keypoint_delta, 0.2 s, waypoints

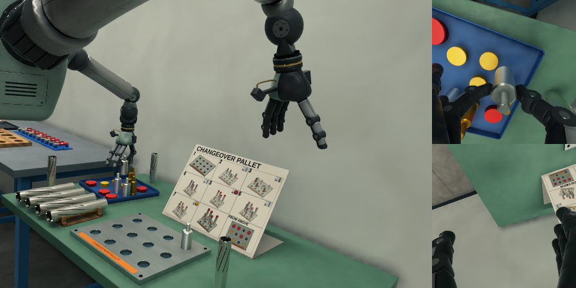R 190 98 784, 29 94 19, -55 0 83, 126, tips 0 -75 145, 23 74 147, 0 74 147, -23 74 147. L -373 417 1588, -1 100 2, 52 -1 86, 24, tips 0 22 144, 23 -82 143, 0 -21 146, -23 -82 144. Base. Camera 524, 2 18 98, 99 -12 0

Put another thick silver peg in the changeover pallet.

R500500499500500501500500501i500500500m500500500 L493455423493501486508500512t500473487i500505502m500541476r500505502 B500499500
